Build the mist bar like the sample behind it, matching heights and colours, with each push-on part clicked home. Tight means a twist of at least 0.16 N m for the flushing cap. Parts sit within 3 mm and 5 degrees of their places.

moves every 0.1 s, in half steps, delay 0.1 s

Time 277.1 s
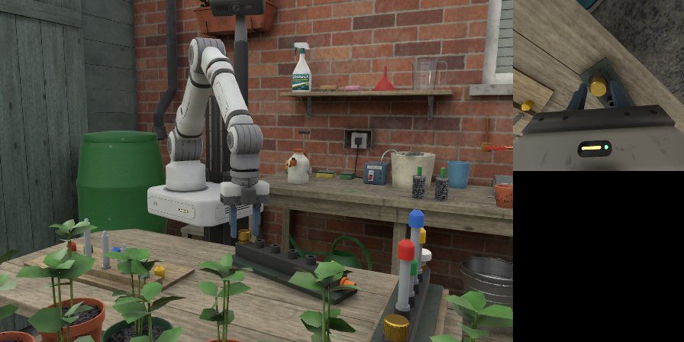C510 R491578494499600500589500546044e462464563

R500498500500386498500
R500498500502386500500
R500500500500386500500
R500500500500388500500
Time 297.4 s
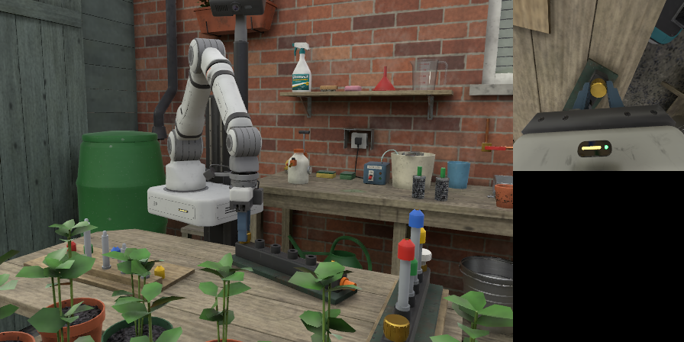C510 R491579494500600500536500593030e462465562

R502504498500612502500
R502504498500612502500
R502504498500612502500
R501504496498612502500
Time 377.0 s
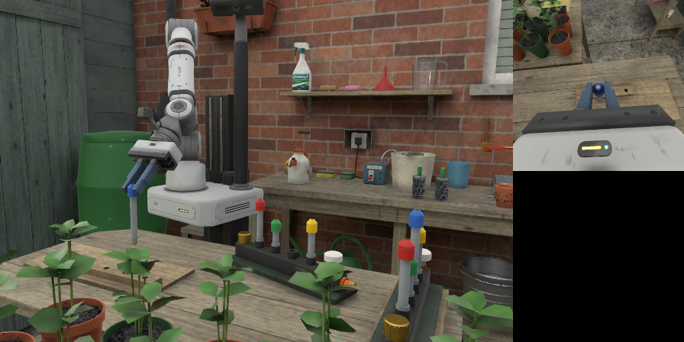C510 R437544468466566433411500545021e444448579

R622480489500476498500
R622480489500476500500
R622480489500478500500
R622480489500478500500
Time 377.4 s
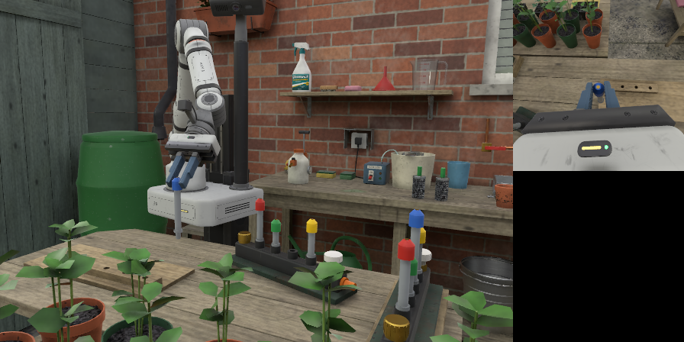C510 R461540466477566429405500530021e451448580

R622480489500478498500
R622478489500478498500
R622478489500480500500
R622480489500480500500
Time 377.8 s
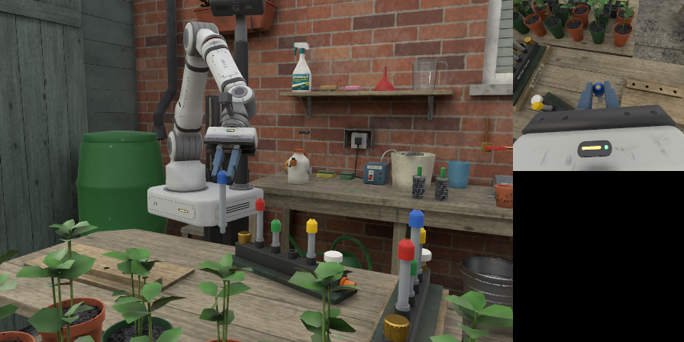C510 R486536464488567426401500516021e459451579

R618482490500480500500
R612486491500482498500
R596496492500486498500
R574508494500492500500
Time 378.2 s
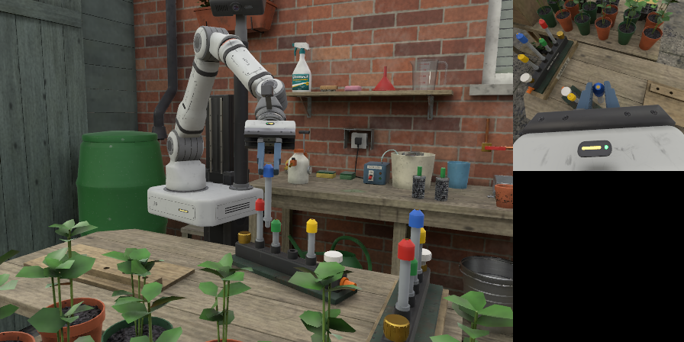C510 R510533462498567426400500503021e467455577

R544526496500496500500
R520536498
R504536499
R500528500
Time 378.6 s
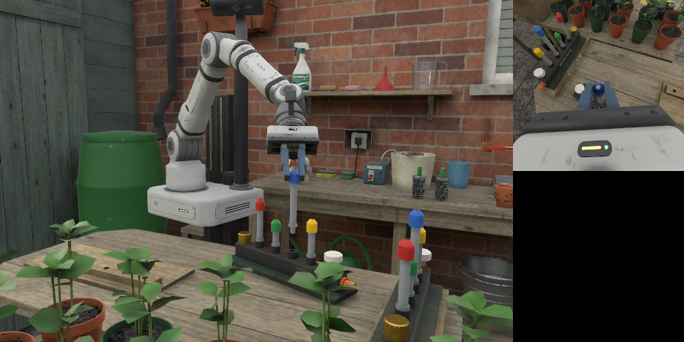C510 R518538461500567426400500500021e471459574

R500516502
R500508500
hold
hold
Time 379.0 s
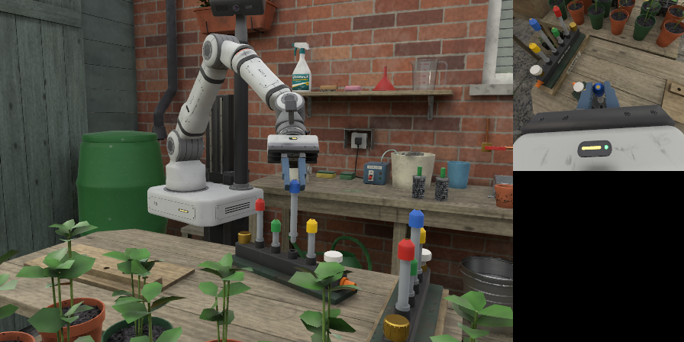C510 R518541462500567426400500500021e471460573

hold
hold
R499504515
R499512525
R501516526498500498500
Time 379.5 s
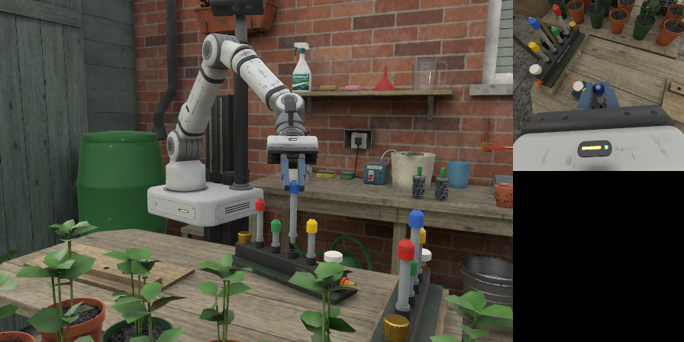C510 R518542464500567425400500500021e471459574

R501518516
R501520506
R500520502
R500522502
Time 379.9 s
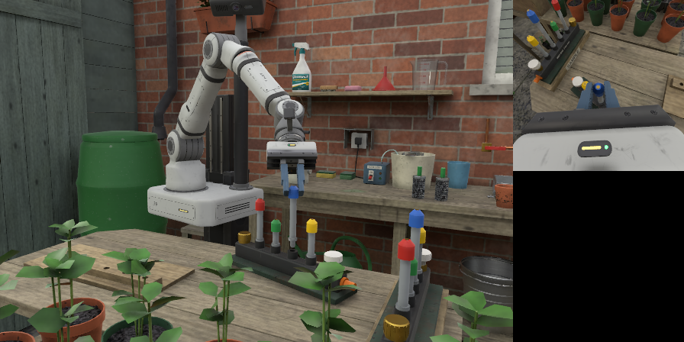C510 R518546466500566425400501500021e472459574

R500522502
R500526500500500502500
R500532498502500502500
R500536498504500501500
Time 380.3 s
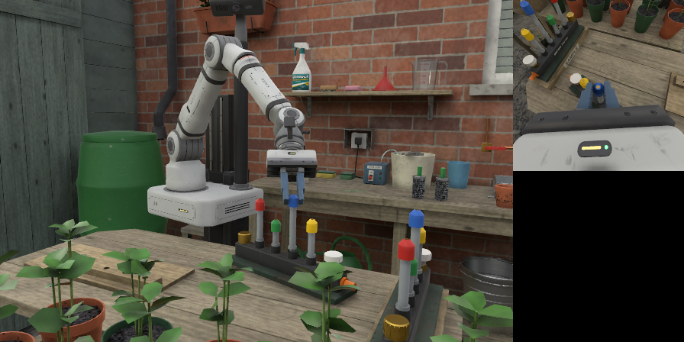C510 R518551466500566425400500500021e473461573

R498538500506500501500
R498542498
hold
hold
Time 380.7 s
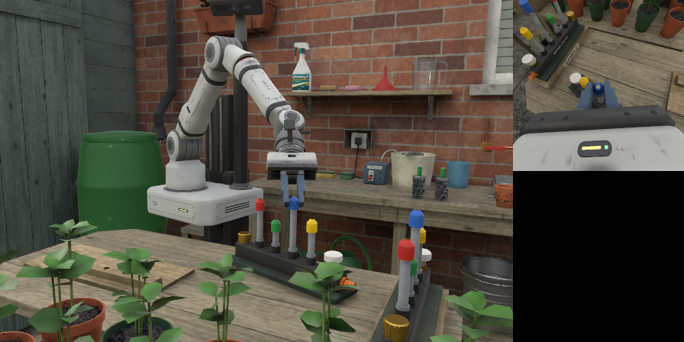C510 R518551466500566425400501500021e474461572

R498528498
R498516498504500501500
R498506498502500502500
R498496500500500502500
R498494500
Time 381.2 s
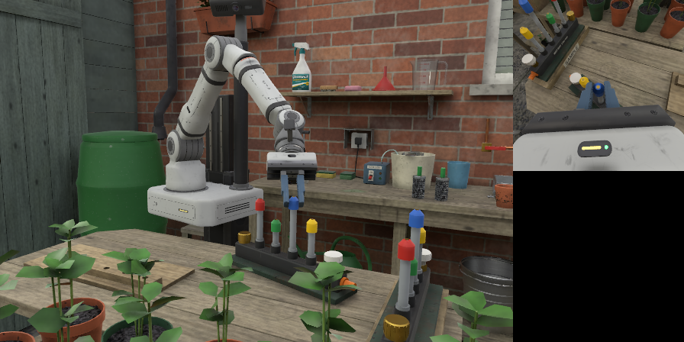C510 R518551466500566425400501500021e473461573

hold
hold
R498496500498500500513
R498498500
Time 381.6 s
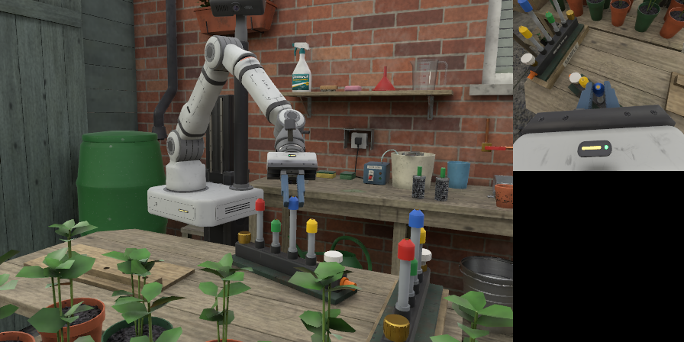C510 R518551466500567425400500500021e473461573

hold
hold
hold
R500502500
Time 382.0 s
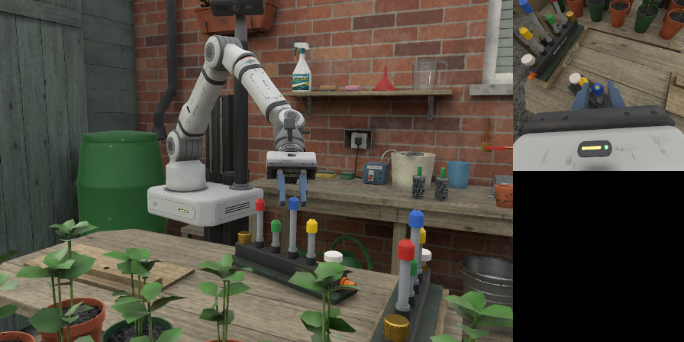C510 R518551466500566425400500500034e473461573

hold
hold
hold
R500490500
R500478502
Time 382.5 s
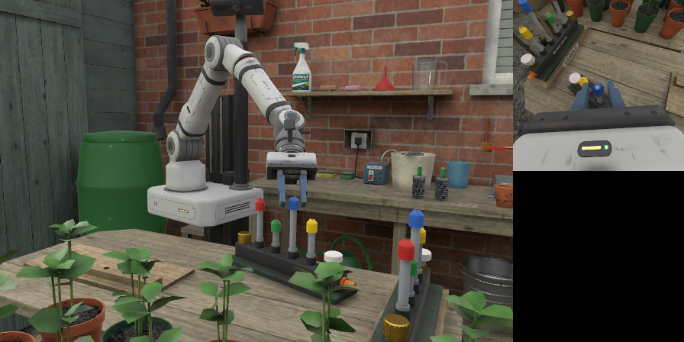C510 R518551466500566425400500500034e473461573

R501458504
R500444512
R502440530
R500446553500500500510
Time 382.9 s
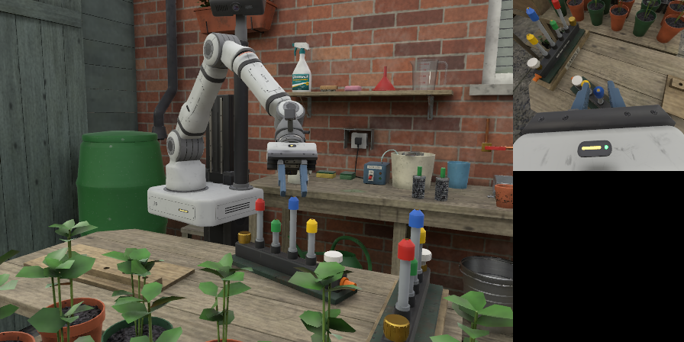C510 R518542467500566425400500500034e470456578

R501452569
R500456577500500500518
R499462569
R500470553502500500510
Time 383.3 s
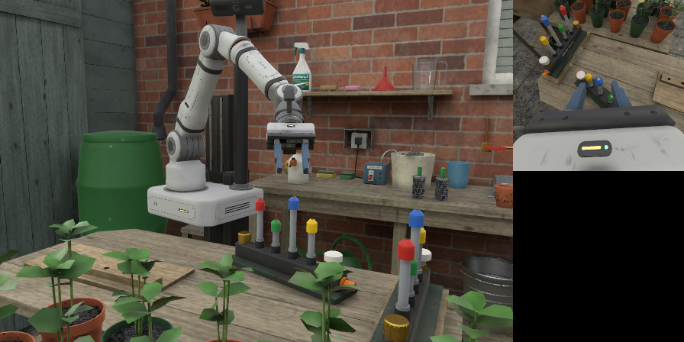C510 R518532481500566424400500500052e466448589

R498482535
R500490520500500500511
R500494512
hold
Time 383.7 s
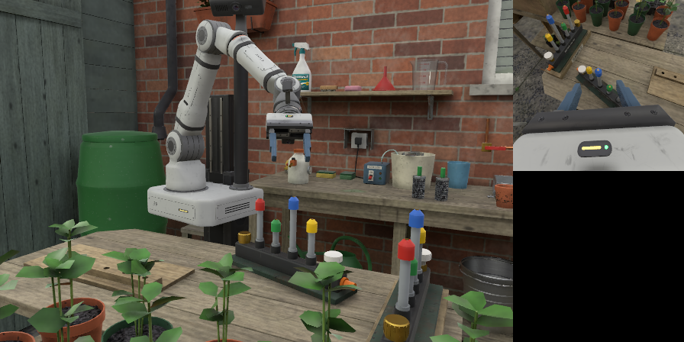C510 R518529488500566425400500500072e464446593

hold
hold
R500498500
hold
hold
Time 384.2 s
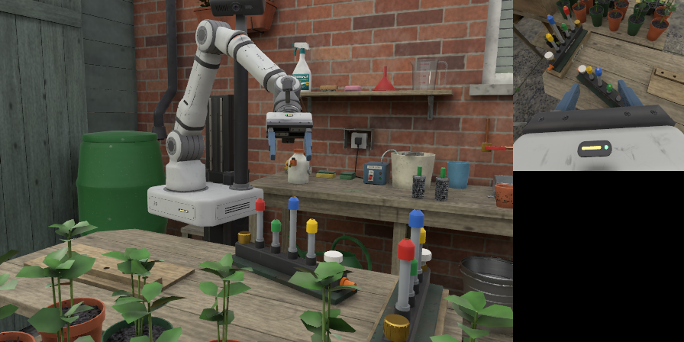C510 R518529489500566425400500500072e464446594

hold
hold
hold
hold
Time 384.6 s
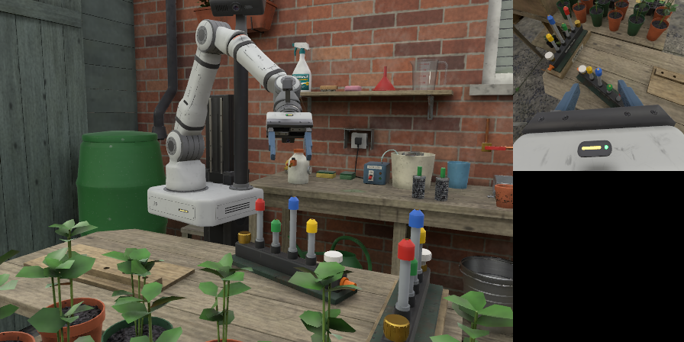C510 R518529489500566425400500500072e464446594

hold
hold
hold
hold
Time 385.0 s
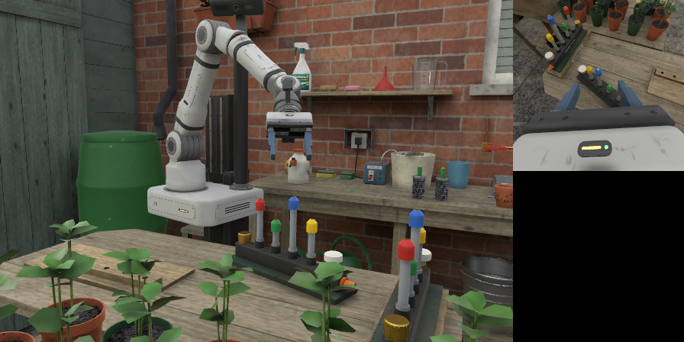C510 R518529489500566425400500500072e464446594

done
